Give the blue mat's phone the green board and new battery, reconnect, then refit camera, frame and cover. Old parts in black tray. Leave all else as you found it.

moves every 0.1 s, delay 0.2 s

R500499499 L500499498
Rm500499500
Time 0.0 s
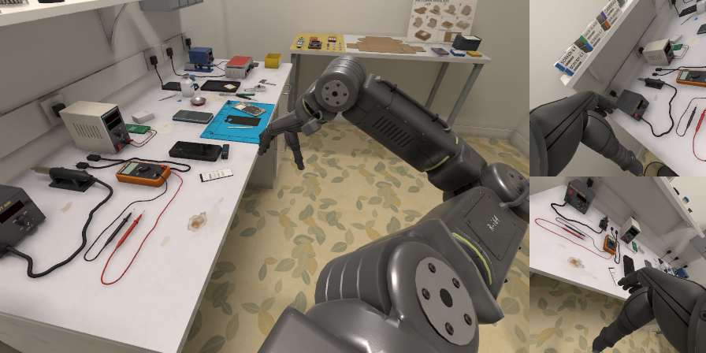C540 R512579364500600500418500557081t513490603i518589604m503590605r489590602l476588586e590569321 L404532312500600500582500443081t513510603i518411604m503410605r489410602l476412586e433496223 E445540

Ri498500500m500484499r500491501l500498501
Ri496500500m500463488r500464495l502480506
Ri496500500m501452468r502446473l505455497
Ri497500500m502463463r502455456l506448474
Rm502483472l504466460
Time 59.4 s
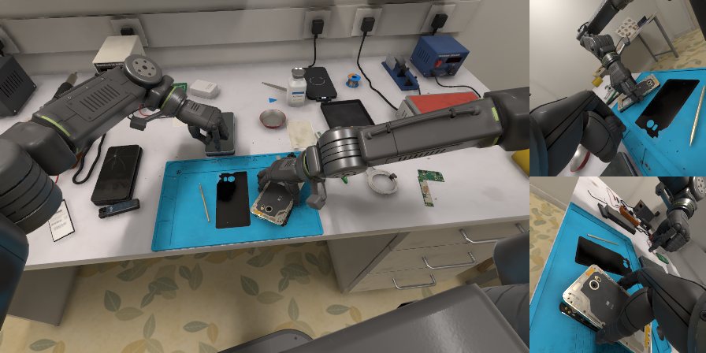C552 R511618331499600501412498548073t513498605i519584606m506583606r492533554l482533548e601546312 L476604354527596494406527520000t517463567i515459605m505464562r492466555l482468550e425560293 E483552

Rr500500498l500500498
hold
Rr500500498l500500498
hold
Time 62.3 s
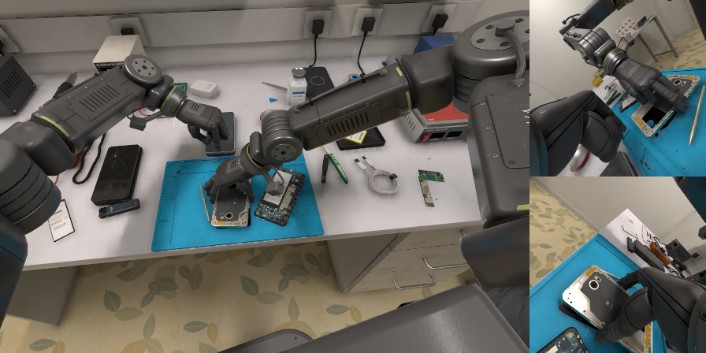C552 R485618329498600499400498503073t513497605i520583606m506583605r491536547l482535543e575540325 L477604354527596494406528520000t517463567i515459605m505464562r492466555l482468550e425560293 E483552

Rt500499500i500501500m500503500
Rt500498500m500503500
Rt500499500i500499500
hold
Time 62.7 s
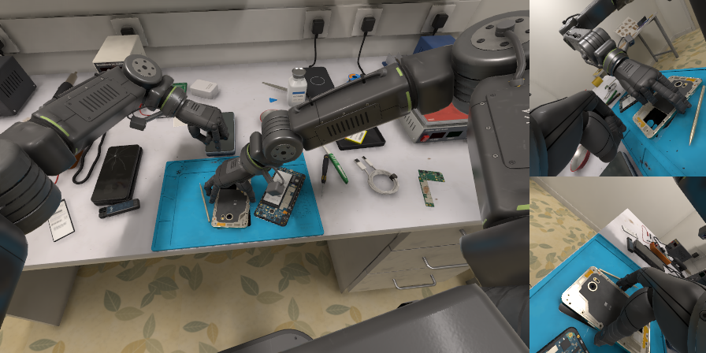C552 R485618329498600499400498503078t513495605i520586605m506585605r491536547l482535543e575540325 L477604354527596494406528520000t517463567i515459605m505464562r492466555l482468550e425560293 E483552

hold
R500497498
R500493498
R500487498m500499500
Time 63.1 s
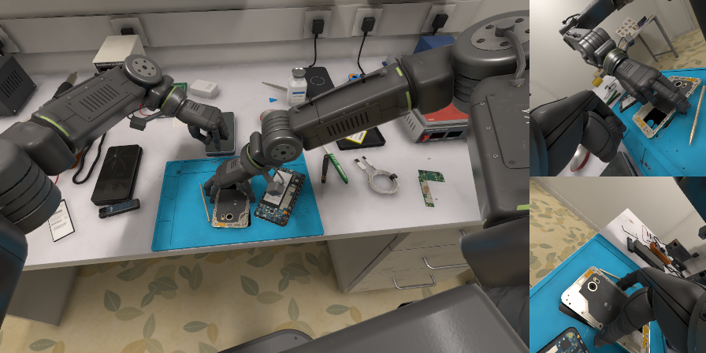C552 R485618329499600499400499503079t513494605i520585606m506587605r491536547l482535543e575540325 L477604354527596494406528520000t517463567i515459605m505464562r492466555l482468550e425560293 E483552

R500481499t500498500i500501500r500500503l500500502e501489498
R500481499r500499503l500499503
Ri500501500r500498506l501498505
Rl500499503
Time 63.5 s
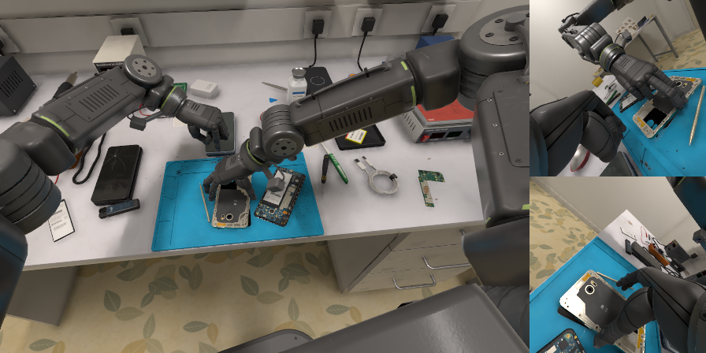C552 R485615329499600499400499503080t513493604i520586605m506586605r491536548l482535544e575539325 L477604353527596494406528520000t517463567i515459605m505464562r492466555l482468550e425560292 E483552

Rr500500503l500500503
Rr500500502l500500501
Rr500500502l500500501
Rl501500501
Ri500501500
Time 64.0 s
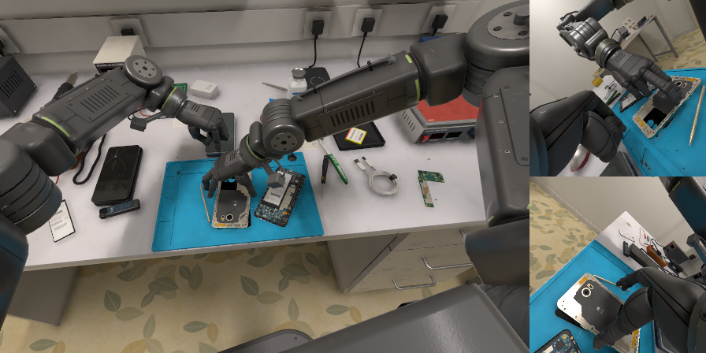C552 R485613329499600499400499503081t513493604i520586605m506586605r491534555l482533548e576537324 L477605353527596494406528520000t517463567i515459605m505464562r492466555l482468550e426560293 E483552

Rt500499500i498501500m499488499
Rt500498499i496502499m498464488
Rt500497499i494503499m499453467l500500501
Ri495502499m501465461
Rm501484469
Rl500499500
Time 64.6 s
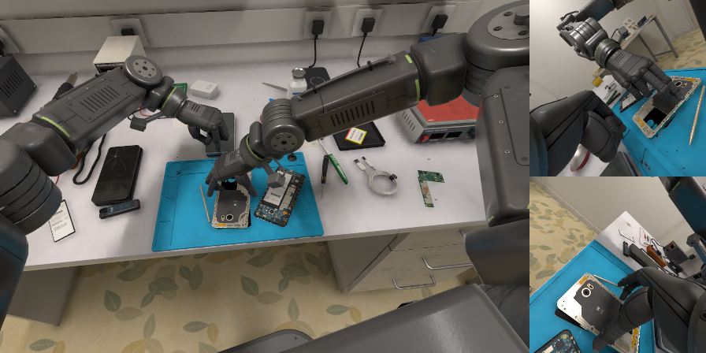C552 R485613329499600499400499503067t513490603i516588605m504552594r491534555l482533549e576537324 L477604353527596494406528520000t517463567i515459605m505464562r492466555l482468550e426560293 E483552

hold
hold
R509499495500505500500t500509500i500495501 L510502494
R521499491499511500500t500513497i500490498 L522505489499500501500
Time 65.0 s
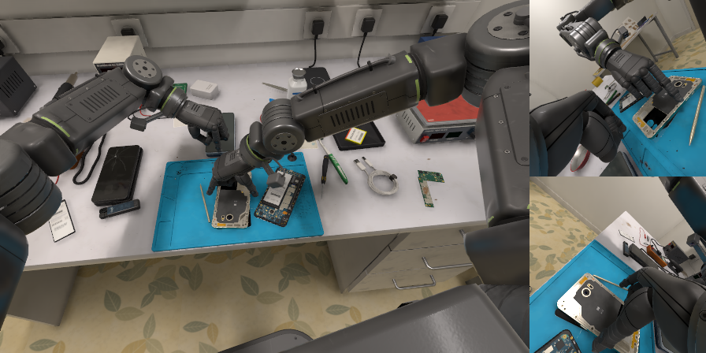C552 R485613329499600499400499503060t513490603i513589604m505536563r491534555l482533550e576537324 L477604353527596494406528520000t517463567i515459605m505464562r492466555l482468550e426560293 E483552

R536500485498519500500t500515490i500489495 L537509482497501501500
R547501481496524500500t500513487i500488488 L549511477496501501500
R547505482496524500500t500510490i500489489 L556513474496501501500
R540509484497521500500t500511495i500490492 L559514473496501501500e517508504
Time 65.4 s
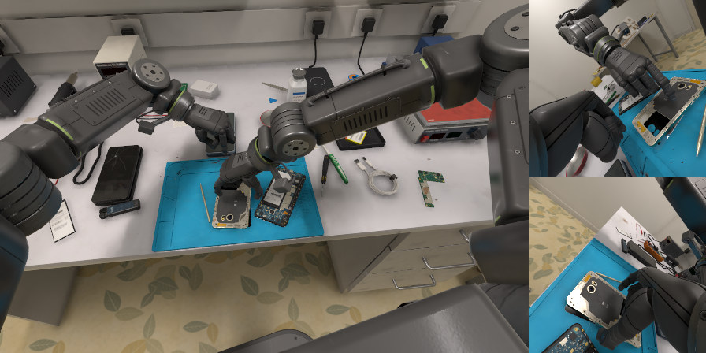C552 R491613327499600498401499512042t513502601i513578603m505536563r491534555l482532550e582537322 L482606351526596493406527520000t517463567i515459605m505464562r492466555l482468550e426561292 E483552

R525514489t501511498i501490497 L557514474496501500500e521506506
R513515493499507499500t501511499i501491499 L552514475496501500500e522508505
R504512497t501509500i501488500 L538514481497501500500e519508504
Rt501506500i501495500 L523514488
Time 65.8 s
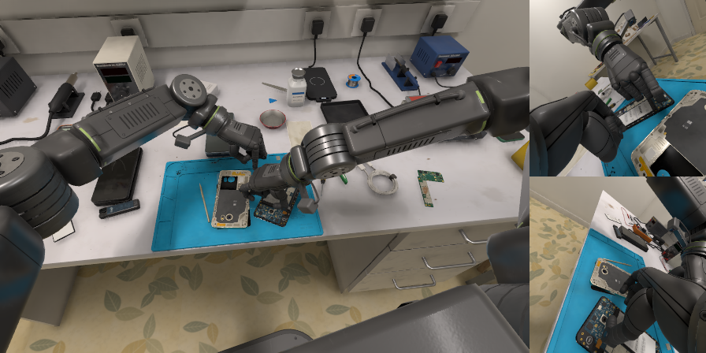C552 R504615322497600495406499535023t513515591i513565592m505536563r491534555l482532550e596543315 L500610344525596488406527520000t517463567i515459605m505464562r492466555l482468550e430564294 E483552

Ri501495500 L510510493
Rt500497500
Rt499496499i500494498m500500498r500500499 L501501498
Rt500499500i500499500m500501500r500500501
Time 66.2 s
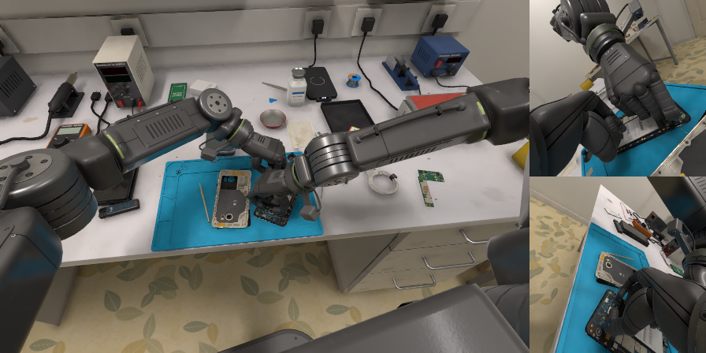C552 R505618321498600495407500537009t515525591i515556592m505536563r491534555l482532550e596545315 L510615339524596485406527520000t517463567i515459605m505464562r492466555l482468550e434566294 E483552

Rt500500499i500499499r500500501
Rt500504499i500497499m500500499r500500499l501501499
Rt500503500i500500501m500500501r501500500l501500500
Rt500502500i500498500m501500500r500500499
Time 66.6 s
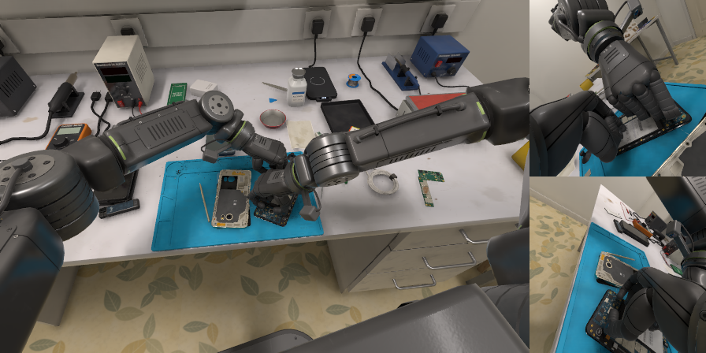C552 R505618322498600495407500537010t514523590i515553591m505537562r491534556l482532550e596545315 L510615339524596485406527520000t517463567i515459605m505464562r492466555l482468550e435566294 E483552

Ri499502501m500500501r500500501l500500501
Rt500501500i500501500
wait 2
R503504499500501500500 L503503499499501500500
R507508500 L506506499
R507510500 L507509499
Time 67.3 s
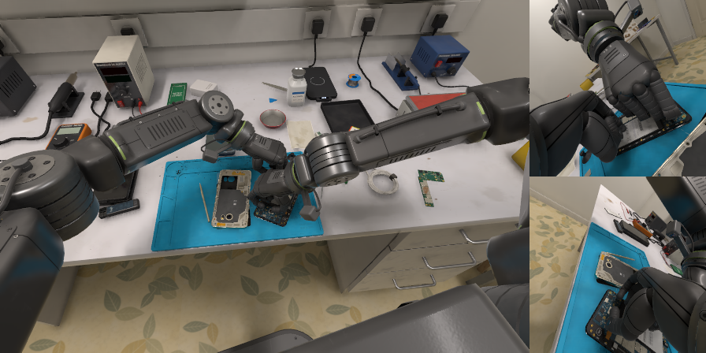C552 R505618322498600495407500537007t514526590i515553592m505536562r492534556l482533550e596545315 L510615339524596485406527520000t517463567i515459605m505464562r492466555l482468550e435566294 E483552

R504509500500501500500 L505509499500501500500
L502509499
L500508499
hold
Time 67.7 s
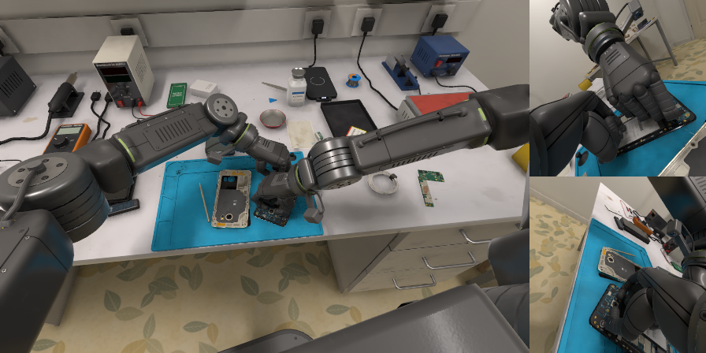C552 R507621322498600495408500538006t514526590i515553592m505536562r492534556l482533550e598546314 L512618339524596484406527521000t517463567i515459605m505464562r492466555l482468550e437568295 E483552

R500501500
hold
Li499500500
hold
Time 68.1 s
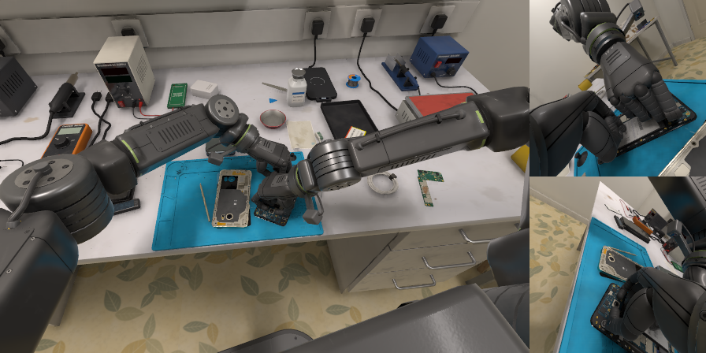C552 R507621322498600495408500539006t514526590i515553591m505536562r492534556l482533550e598547315 L512618340525596484406528521000t517463567i515460605m505464562r492466555l482468550e439569295 E483552

hold
Rt500502500i500498500
Rt500504500i500496500
hold
Rt500503500i500496500
Rt500498500i500496500
Ri500500501
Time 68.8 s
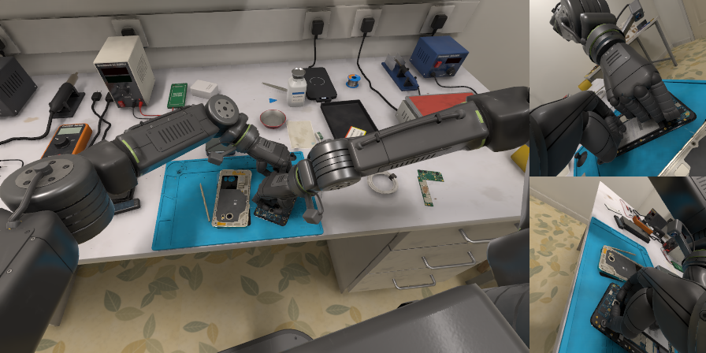C552 R507621323498600495408500539002t514529590i515550591m505536562r492534556l482533550e598547315 L512618340525596484406528521000t517463567i514460605m505464562r492466555l482468550e439569295 E483552

Rt501503498i501497498m500500499r500500499l500500499
Rm500500498r500500498l500500498
Ri501496499r500500497
Rt500504499i500495499m500500498l500500498
Rt500505498i500495498m500500498r500500498
Ri501494497m500500498r500500498l501501498
Rt501507497i501493497m500500498
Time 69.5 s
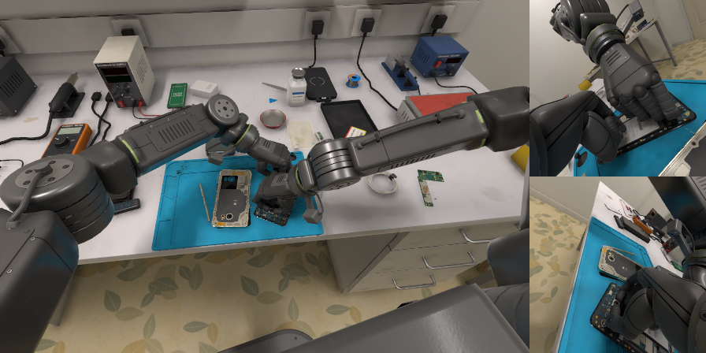C552 R507621323498600495408500539002t515528590i515549591m505536560r492534553l482533548e598547315 L512618340525596484406528521000t517463567i514460605m505464562r492466555l482468550e439569295 E483552

Ri501493496m500500498r500501498l501501498
Rt501508497i501492496m500500498
Rt501509496m500500498r500501498
Ri502491495l500500499
R500500499
R500499499t501511495i502490494m500501498r500501498l500500499
hold
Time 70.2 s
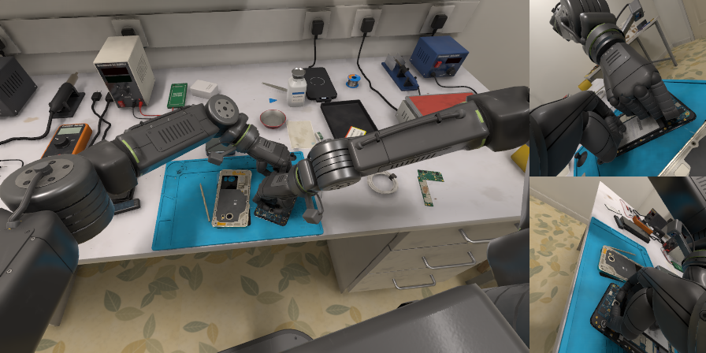C552 R507621323498600495408500539002t514529590i515549591m505536556r492535550l482534545e598547315 L512618340525596484406528521000t517463567i514460605m505464562r492466555l482468550e439569295 E483552

R500498499t501511494i502489493l500501499
R500497500
hold
R500496500t502511494m500501499r499501499l500500499
hold
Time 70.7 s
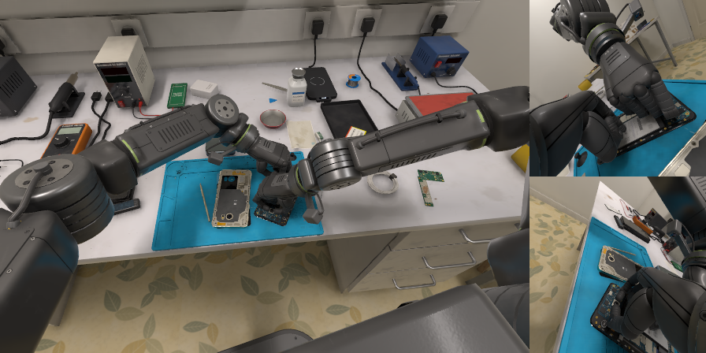C552 R507621322498600495408500539002t514529590i515549592m505537554r492536548l482535544e598547315 L512618339525595484406528521000t517463567i514460605m505464562r492466555l482468550e439568295 E483552

R500497500
R499498500
R499498500 Li500500499
R499498500
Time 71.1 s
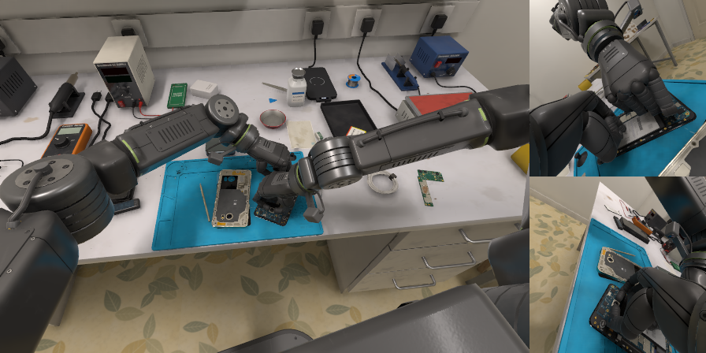C552 R507620322498600495408500539002t515529590i515549591m505538553r491536547l482535543e598546315 L512618340525596484406528521000t517463567i514460605m505464562r492466555l482468550e439569295 E483552

L499508499
hold
hold
Li500502500
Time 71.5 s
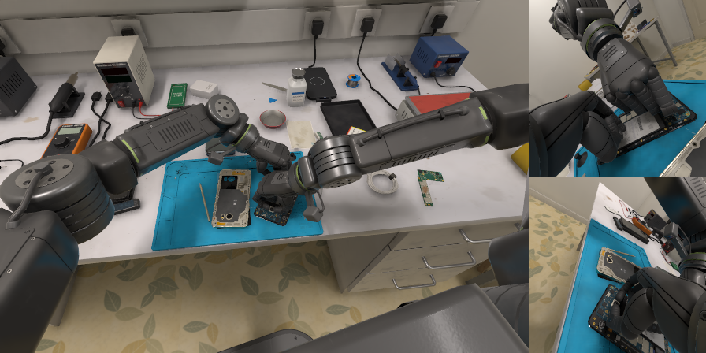C552 R507620323498600495408500539002t515529591i515549591m505538553r491536547l482535543e598546315 L512618340525596484406528521000t517463567i514459604m505464562r492466555l482468550e439569295 E483552

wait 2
R500500500
Li500502499
hold
Li500503499
hold
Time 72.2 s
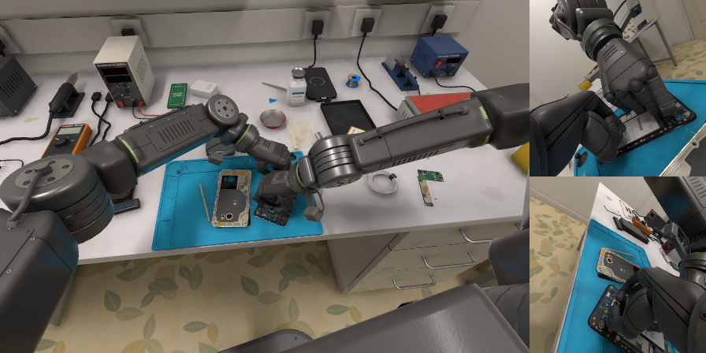C552 R507619323498600495408500539002t515529591i515549591m505538553r491536547l482535543e598546315 L512618340525596484406528521000t517463567i514459604m505464562r492466555l482468550e439569295 E483552

hold
R499493496500497500500 Li500501500
R498487491500494500500e504497497
R497487479500486500500e502495498 Li500502499
R496493470500480500500e498494501 Li500503499
R496502470500480500500e495496504
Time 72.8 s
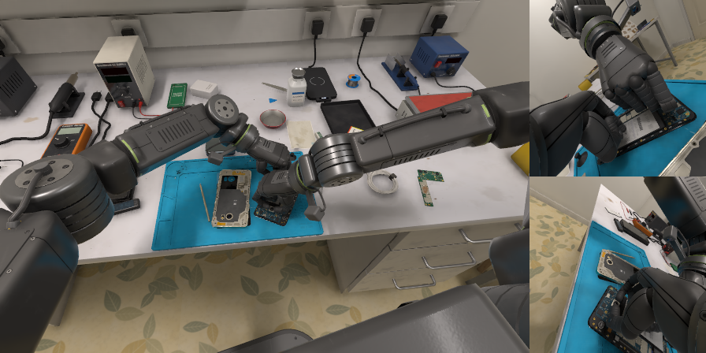C552 R507618322498600495407500536002t515529591i515549591m505538553r491536547l482535543e598545314 L512618340525596484406528521000t517463567i514460605m505464562r492466555l482468550e439569295 E483552

R497510476499484500500e495506504 Li501504499
R498513486e496512503 Li500503499
R499513493499495500500e500515501
R499512497e500513501
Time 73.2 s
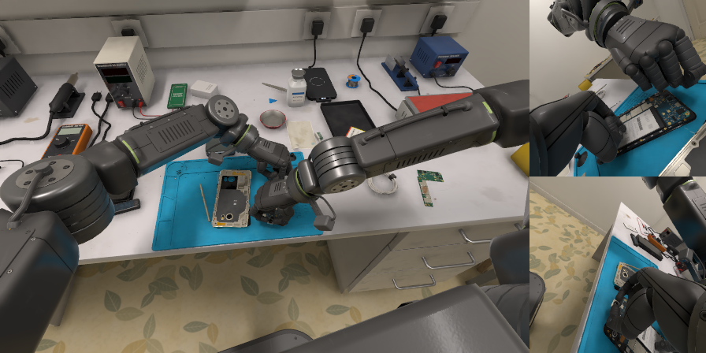C552 R506617313499600495402500518002t515529591i515549591m505538553r491536547l482535543e598545315 L512618340525596484406528521000t517463567i514460605m505464562r492466555l482468550e439569295 E483552

R499511499e498509502 Li500502499
R499507500t501512493i502489495
Li500501500
Li500503499
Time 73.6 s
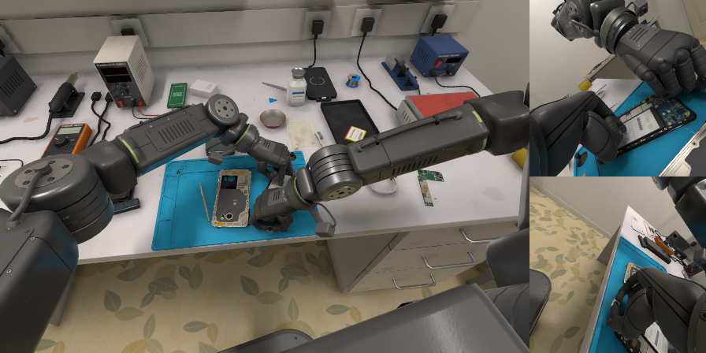C552 R506621311499600494401500513002t515529591i515549591m505538553r491536547l482535543e597549315 L512618340525596484406528521000t517463567i515460604m505464562r492466555l482468550e439569295 E483552

hold
Li500501500
hold
Rt501509495i500492495
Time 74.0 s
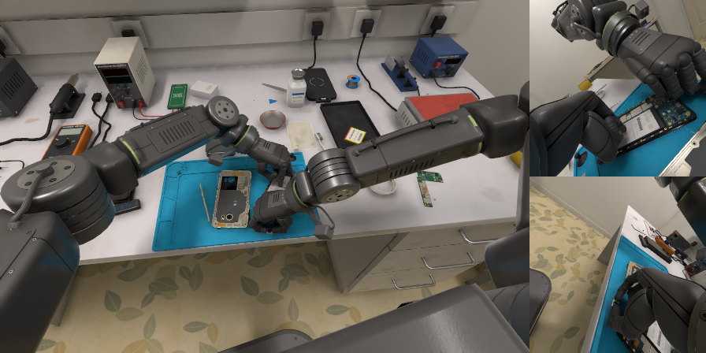C552 R506623312499600494401500513002t514529590i517549592m505538553r491536547l482535543e597550315 L512619340525596484406528521000t517463567i515461604m505464562r492466555l482468550e439569295 E483552

Rt501503499i500497499 Li499500500
Rt500499500i500501500
Rt500499500
Rt500498500i500503500
hold
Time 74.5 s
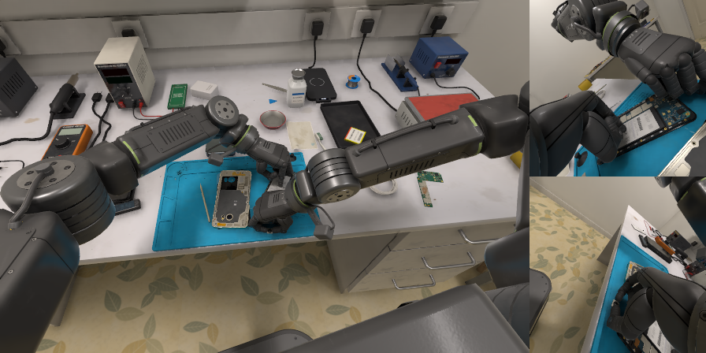C552 R506623312499600494401500513002t514528590i516549592m505538553r491536547l482535543e597550315 L512619340525596484406528521000t517463567i514460604m505464562r492466555l482468550e439569295 E483552

Rt500499500i500502500
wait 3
R500499500
R500493500
R501487504500503500500i500501500m500500501r500499501l500500501
R505486517500512500500i499501500m500499504r500500503l501498502
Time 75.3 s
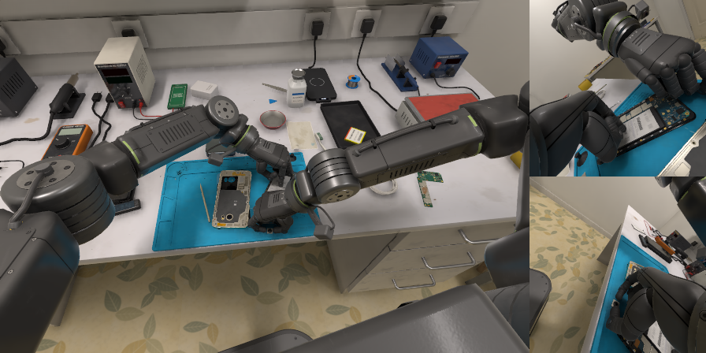C552 R506623312499600494401500513005t514527590i516551592m505538553r491536547l482535543e597550315 L512619340525596484406528521000t517463567i514460605m505464562r492466555l482468550e439569295 E483552

R508490531500521500500m500500505r500499504l501498504
R509498534500522500500i499500500m500500505l500499503 Li500501500
R507505528501518500500m500500505r501498504l500500502
R505509517501511500500m500499504l500500501
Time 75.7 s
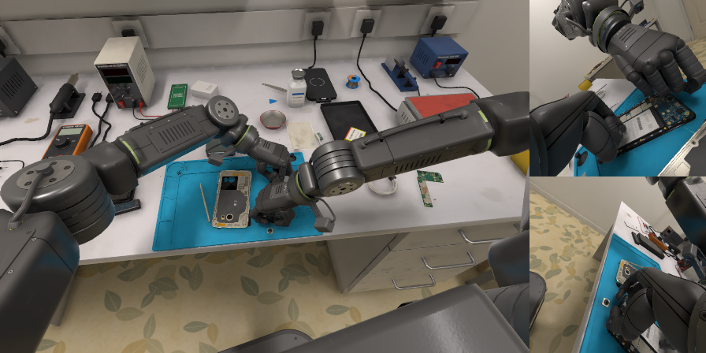C552 R507619316499600494403500523006t514527590i516552592m505538556r491536550l482533545e600548314 L512619340525596484406528521000t517463567i514460605m505464562r492466555l482468550e439569295 E483552

R502510508m500500502r500499503l500500501
Rm500500501l500500501
Rm500500501r500500502l500500501
Rl501500501
